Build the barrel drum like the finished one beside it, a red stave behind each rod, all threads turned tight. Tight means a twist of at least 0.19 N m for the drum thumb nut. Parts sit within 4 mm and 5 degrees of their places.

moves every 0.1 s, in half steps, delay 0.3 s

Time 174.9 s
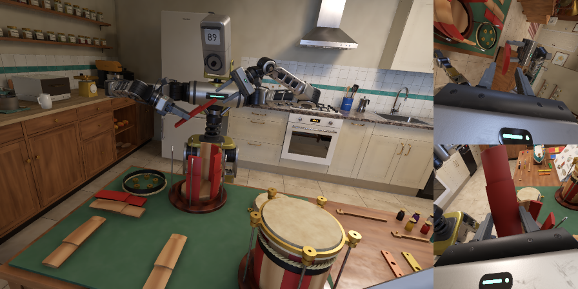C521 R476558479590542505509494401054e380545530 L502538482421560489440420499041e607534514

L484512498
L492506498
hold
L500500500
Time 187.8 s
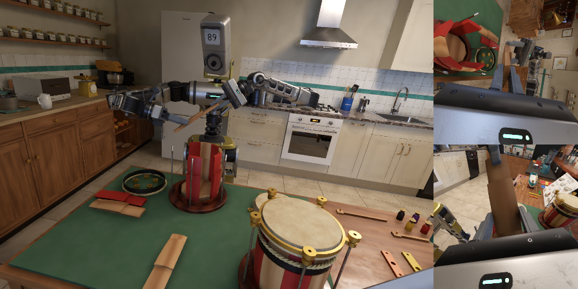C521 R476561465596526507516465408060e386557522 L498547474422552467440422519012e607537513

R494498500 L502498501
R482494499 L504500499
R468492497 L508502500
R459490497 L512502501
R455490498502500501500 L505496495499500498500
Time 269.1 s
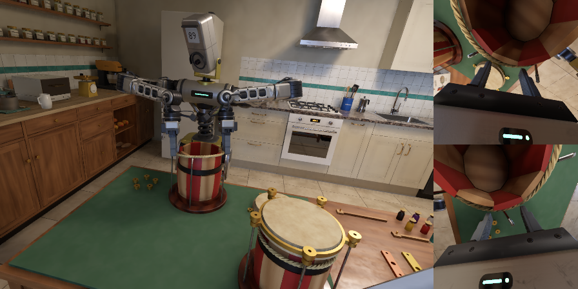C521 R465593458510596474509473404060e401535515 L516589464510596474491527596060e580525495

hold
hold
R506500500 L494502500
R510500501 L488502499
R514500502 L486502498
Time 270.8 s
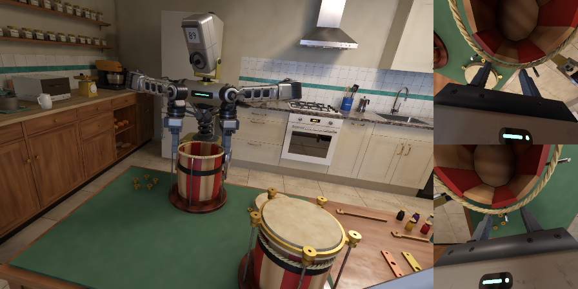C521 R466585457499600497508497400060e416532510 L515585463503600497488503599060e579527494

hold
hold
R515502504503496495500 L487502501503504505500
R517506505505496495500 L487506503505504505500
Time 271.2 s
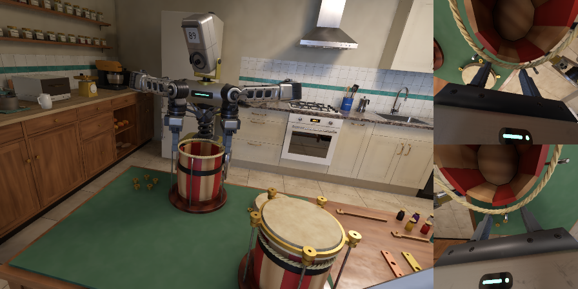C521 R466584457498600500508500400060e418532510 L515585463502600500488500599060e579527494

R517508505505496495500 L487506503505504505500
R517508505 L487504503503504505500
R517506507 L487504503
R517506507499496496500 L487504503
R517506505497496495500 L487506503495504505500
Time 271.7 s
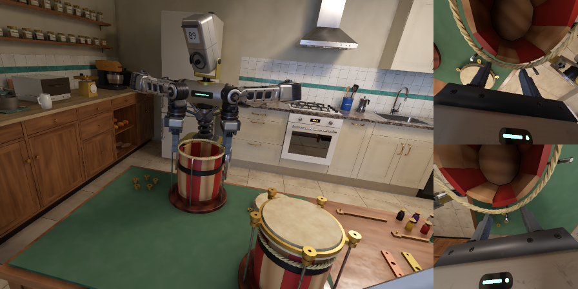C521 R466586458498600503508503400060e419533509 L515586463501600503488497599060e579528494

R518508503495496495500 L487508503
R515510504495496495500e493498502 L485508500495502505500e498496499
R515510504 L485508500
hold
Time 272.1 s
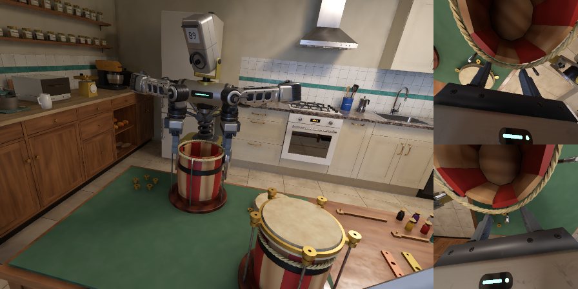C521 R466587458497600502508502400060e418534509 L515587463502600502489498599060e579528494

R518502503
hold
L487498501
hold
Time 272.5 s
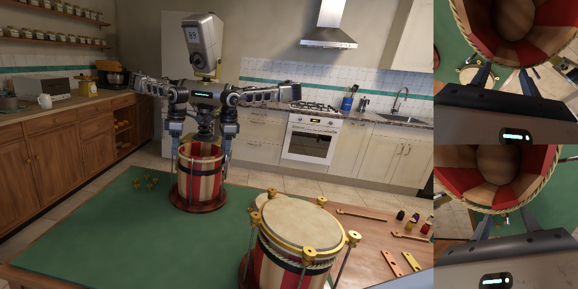C521 R466589458498600500508500400060e417534510 L515589463502600501488500599060e579528494

hold
R517510505 L487510501
R517522505 L487522501
R518528503 L487528501
R518528503 L487524501
R517524505 L487522501
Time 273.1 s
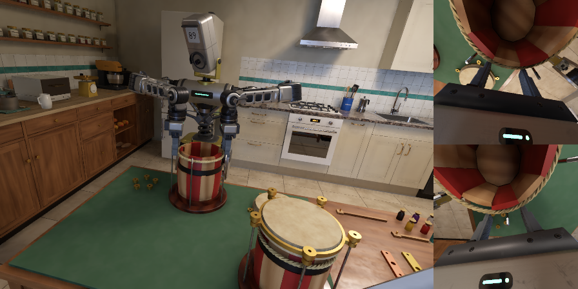C521 R466591458498600500508500400060e417535509 L515591464502600500488500599060e579529493

R515520504 L485518500
R515516504 L485514500
R518512503 L487508501
L487504501
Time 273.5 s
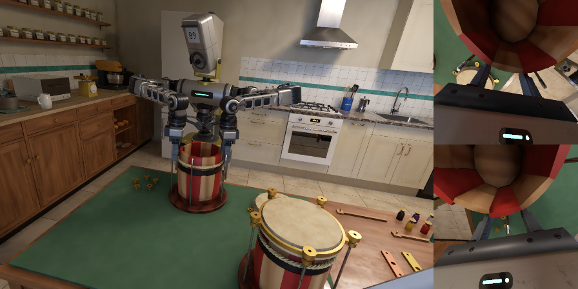C521 R466596458498600500508500400060e416538509 L515596464502600501488500599060e579531493

L487502501
hold
hold
R507502504 L496500501
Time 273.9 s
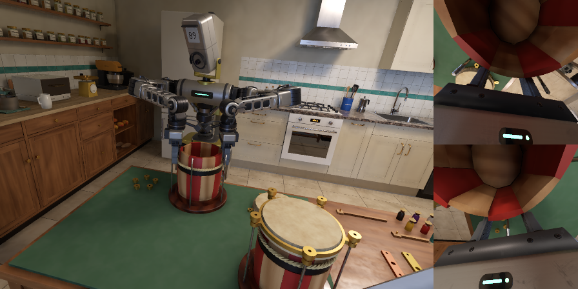C521 R466598458498600500508500400060e416538509 L515598463502600500488500599060e579532493

R501500504502496494507 L503498503501504504508
R495498503 L508496502
R492494500 L508490502
R494480498 L506470502
R498466499 L502446501e504474509
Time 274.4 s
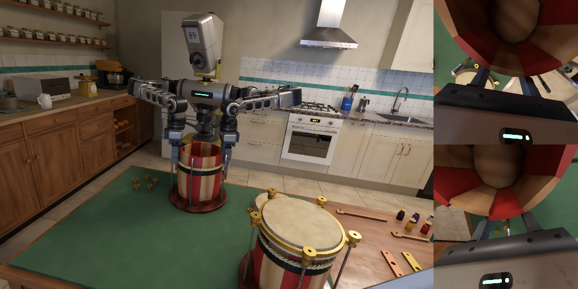C521 R466597459500600500510500400067e415539509 L516598464500600500489500599068e581532494

R500456500e500470506 L500432500
R498452499e503470505 L500428500
R500450500 L493436502500492500500
R500452500 L486446505500484500497
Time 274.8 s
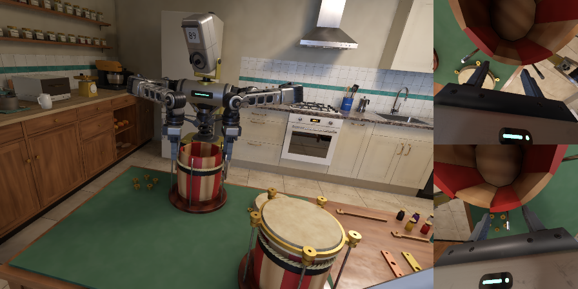C521 R465591458500600500510500401067e415535510 L517588464500600500490500599068e582528495

R498456499 L478462506500480500500
R494460498 L471478509500478500491
R491470495 L451492514500474500500
R488478493 L430500521500468500490e447480482
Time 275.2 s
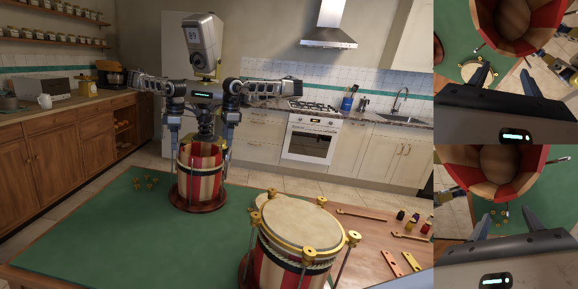C521 R465581458500600500510500401067e415530511 L514576465500600500480500598065e579523496

R484486491 L412514528500464500500e432480477
R478488490 L403522530500464500494e419484476
R469488483 L403526530500464500500e415490477
R466488480 L410524528500466500500e418494482
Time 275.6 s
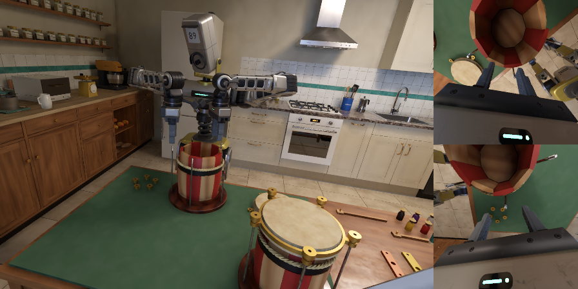C521 R462576457500600500510500401067e415528511 L500576469500600500459500591047e569519492

R467490483 L425518523499470502500e433498488
R475490487 L443514518499476502500e448496494
R486494492 L468518510
L491526504500496500500
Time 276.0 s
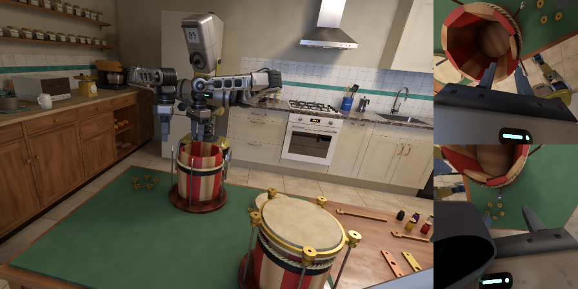C521 R456573453500600501510500401067e414528512 L481581474501600500438501578041e552518487

L500530500
L500528500
L500522500
L500516500
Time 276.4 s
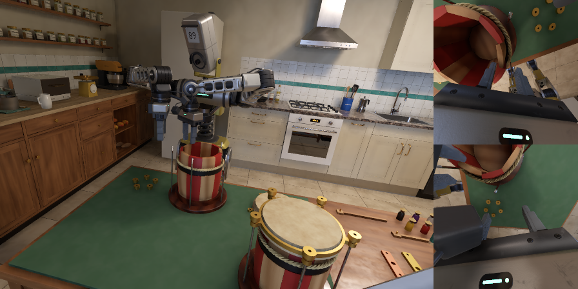C521 R454573452500600500510500401067e414527512 L477586475501600500433501574041e547519486

L502508499
hold
L500500500
L500500500500500500460
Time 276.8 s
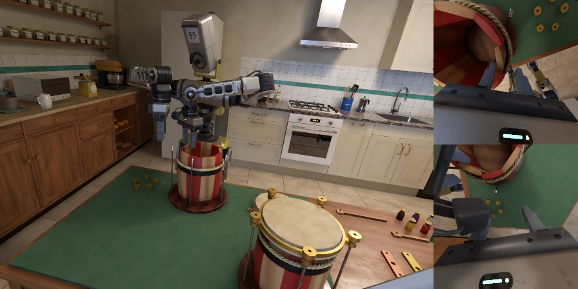C521 R454573452500600500510500401067e414527512 L477589475500600500433500575041e547521485

hold
hold
hold
hold
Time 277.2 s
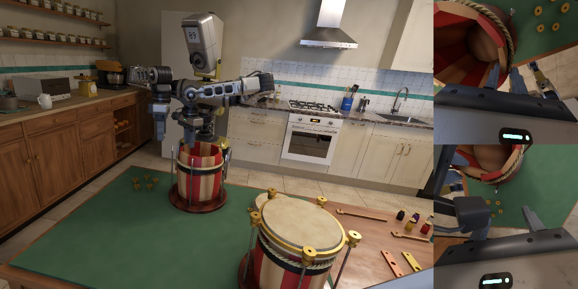C521 R454573452500600500510500401067e414527512 L477589475500600500433500574012e547521485

hold
L500500500500502500512
L500494500
L502470501
L500442500
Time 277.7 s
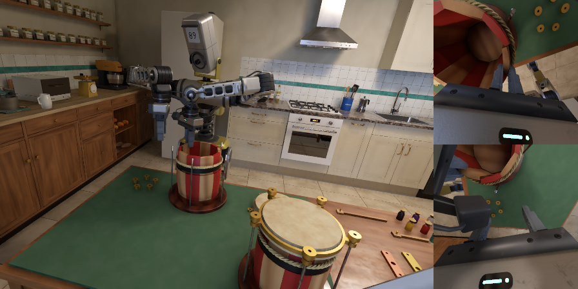C521 R454573452500600500510500401067e414527512 L477589475500600500433500574025e547521485

L499428502e504466516
L499434502500500500500
L500458500
hold
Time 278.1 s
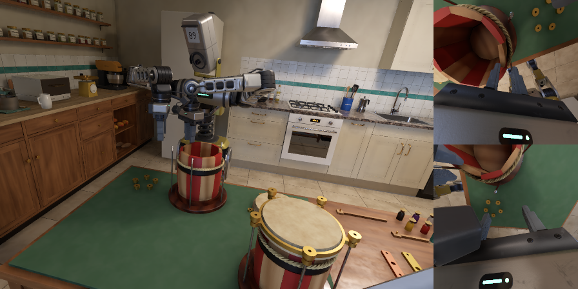C521 R454573452500600500510500401067e414527512 L477579475500600500434500575024e548517487

R500500500
hold
hold
B500500503
B500500509
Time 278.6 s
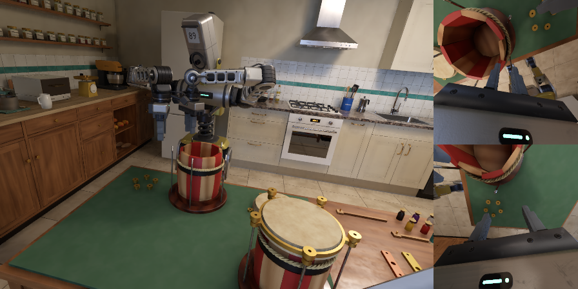C521 R454573452500600500510500401067e414528512 L477574475500600500433500575024e548514488

L500500500 B500500517
B500500524
R502500499 B500500530
L502500501 B500500536
R502500501 B500500543
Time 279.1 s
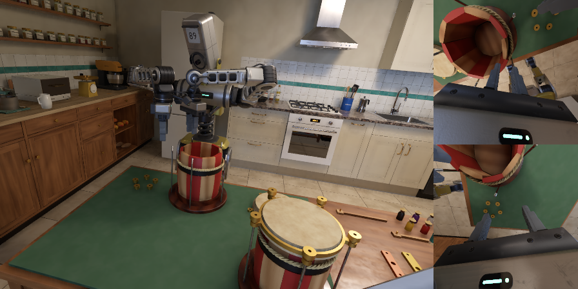C521 R458573451500600500513500401067e417527508 L481574475500600500431500572024e552514491

B500500549
B500500554
B500500559
B500500564
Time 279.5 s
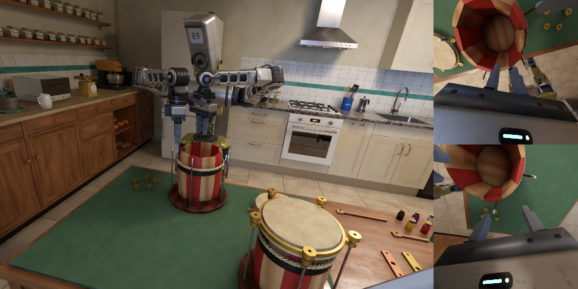C521 R473573448500600501525500403067e427528500 L493574475500600500423500564024e563514499

R502500501 L502500501 B500500569
B500500573
R502500501 B500500577
B500500579
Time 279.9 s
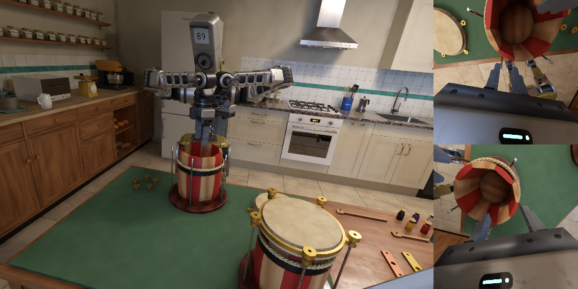C521 R497573447500600501542501409067e443528490 L512574477500600500413500549024e577514515

L500500500 B500500582
R500500500498498499500 L500500500500498500500 B500500584
B500500585
B500500586
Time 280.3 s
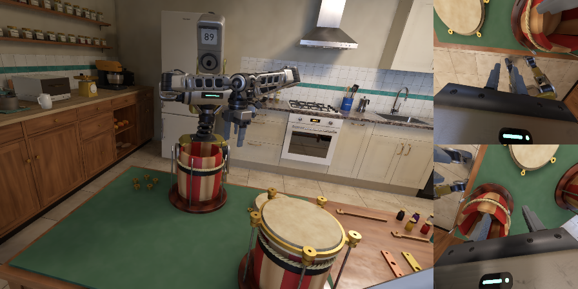C521 R528573453500600501561501421067e466528481 L536574485500600500404500528024e590515537

B500500586
B500500586
B500500585
B500500584
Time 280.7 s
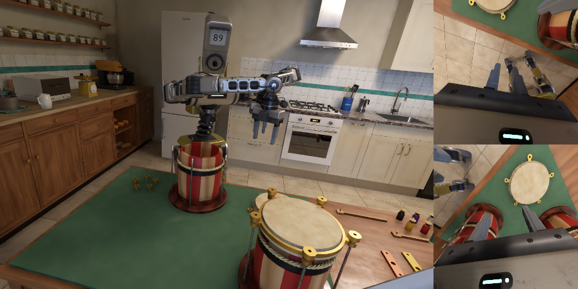C521 R559573466500600500580500440067e492527478 L558574499500600500400500502024e598515563

B500500582
B500500579
B500500576
B500500573
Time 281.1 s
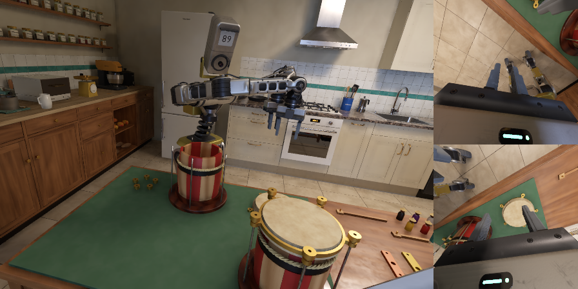C521 R585573487500600500592500462067e517527482 L576574519500600500403500477024e599515591

B500500569
B500500565
B500500560
B500500554
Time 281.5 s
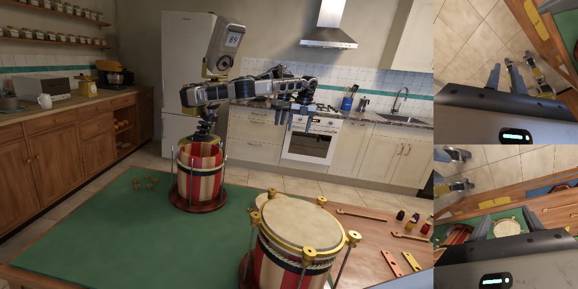C521 R604573511500600500599500483067e538527490 L588574540500600500410500456024e594515614

R499500498500502500500 B500500548
B500500543
L501500498 B500500537
L501500498500502500500 B500500530
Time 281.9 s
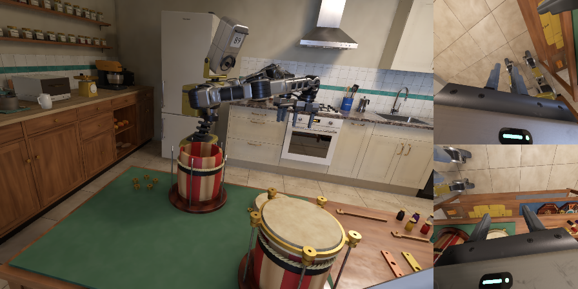C521 R614573531500600500600500501067e552527499 L593574557500600500419500441024e587515631

B500500523
B500500517
R501500498 L499500498 B500500510
B502500504
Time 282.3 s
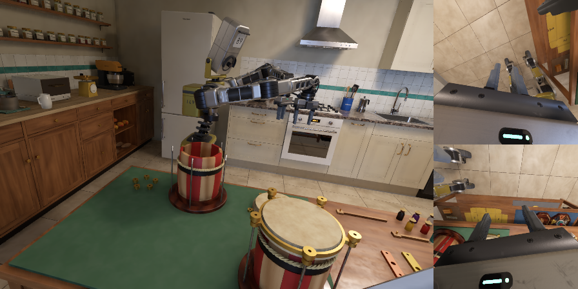C521 R618573544500600500599500510067e559527505 L595574568500600500425500433024e582515639

B512500500
B528500499
B542500499
B548500500
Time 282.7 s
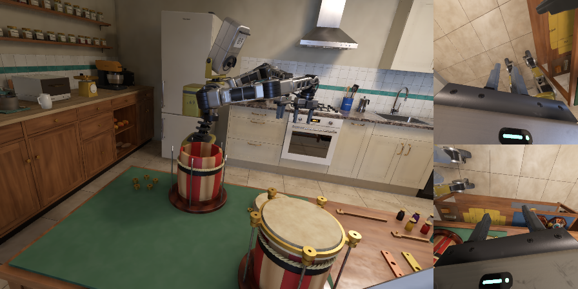C521 R620572547500600500599500513067e562527506 L596574570500600500427500432024e582515640

B544500500
B532500500
B515500499
B503500496
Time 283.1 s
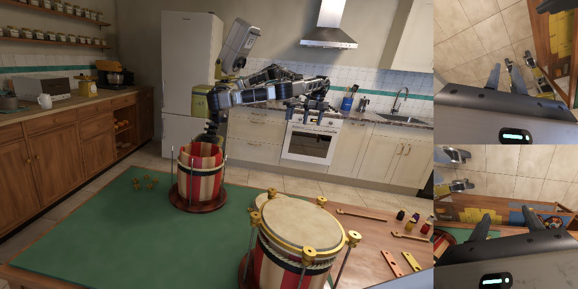C521 R637573543500600500599500512067e580527502 L614574566500600500427500432024e601515636

B498500489
B498500479
R501502496 B499500470
B500500461
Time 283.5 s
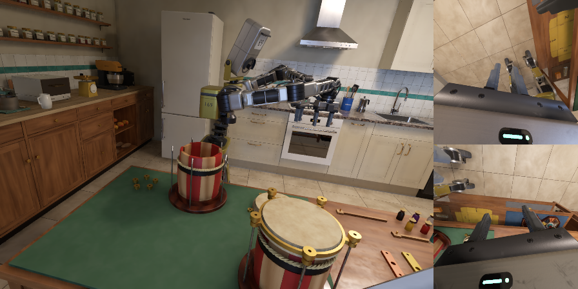C521 R643573541500600500599500512067e583527500 L619574564500600500426500432024e605515634

B501500453
L499500498 B501500446
R501500498 B500500439
B500500433
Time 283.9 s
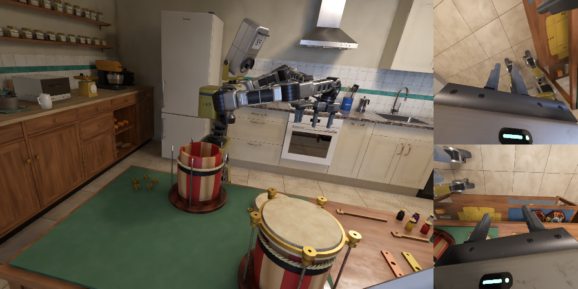C521 R638573529500600500600500502067e574527492 L617574554500600500420500440024e611515624

B500500428
B500500424
B500500420
R498500499 B500500418
